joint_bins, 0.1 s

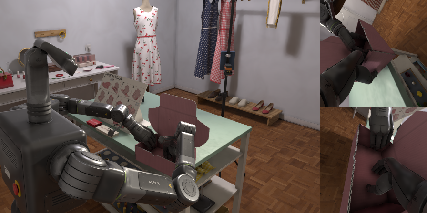R joints 62 17 -49 76 68 -75 -30, 557 -15 818, 0 -1 -100, 30 95 -1, 47, tips 15 16 124, 21 78 125, 4 78 125, -13 78 121, -27 80 110. L joints 80 48 -85 103 -106 41 145, 540 130 830, 45 7 -89, -14 99 1, 3, tips 15 -41 122, 20 -59 123, 5 -59 124, -12 -59 121, -27 -62 109. Torso joints 229. Base. Camera -204 -765 1516, 63 68 -37, 73 -68 0

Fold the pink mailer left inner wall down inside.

128 128 128 128 128 128 128 139 128 128 128 128 128 128 128 128 128 128 128 128 128 128 128 122 133 130 130 128 116 125 0 127 134 133 128 125 130 128 126 129 127 127 128 128 128 128 128 128 128 128
